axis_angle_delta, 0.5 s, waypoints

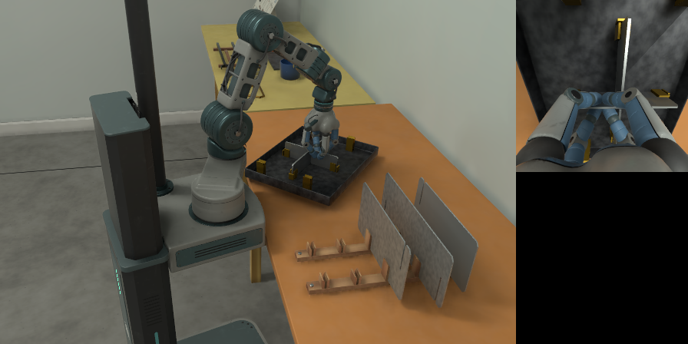R 481 189 65, 0 2 -100, 22 97 2, 6, tips 0 -13 157, 13 0 157, 0 12 157, -12 0 158. Base. Camera -308 -1031 850, 36 78 -51, 91 -42 1

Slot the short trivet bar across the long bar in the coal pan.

position: 0.4 -1.3 3.3; rotation: 0.03 0.13 -0.99 0.8; gripper: 3.5; thumb: 0.0 -1.5 0.0; index: 1.4 0.0 0.0; middle: 0.0 1.4 0.0; ring: -1.5 0.0 -0.1
base: 0.0 0.0 0.0
